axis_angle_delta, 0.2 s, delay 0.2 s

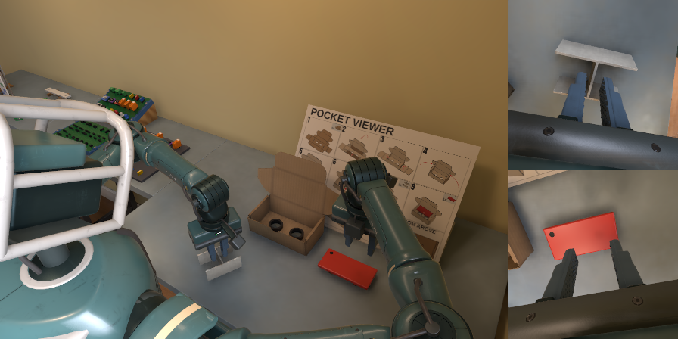R 485 -292 111, 14 0 -99, 1 -100 0, 40. L 333 -7 50, 6 11 -99, -89 46 0, 18. Base. Camera -78 -476 744, 62 51 -60, 59 -80 -7

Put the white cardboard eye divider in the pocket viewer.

right position: 0.0 0.0 0.0
left position: 0.1 0.2 -1.6; rotation: 0.95 -0.27 0.17 0.1
